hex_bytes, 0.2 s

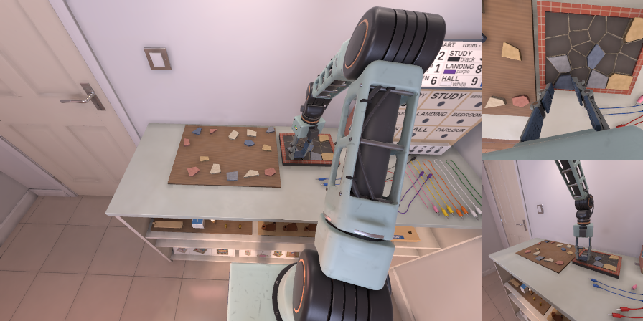R 241 644 555, -1 100 -1, 95 1 30, 46. Base. Camera 706, 0 78 62, 100 0 0

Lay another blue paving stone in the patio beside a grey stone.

8037F485A800800800B49800800800
